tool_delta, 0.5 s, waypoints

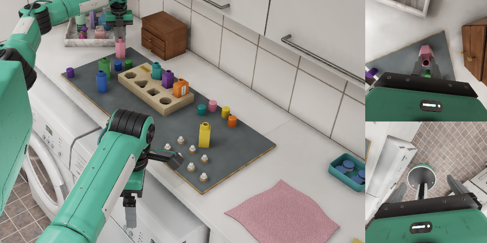R -81 796 697, 0 100 0, -3 0 -100, 110. L -236 1000 1789, -1 100 1, 99 1 16, 21. Base. Camera 1101, 2 63 78, 100 -3 0

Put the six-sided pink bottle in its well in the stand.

R500500500500500500500 L469505468500500506479 B500500500
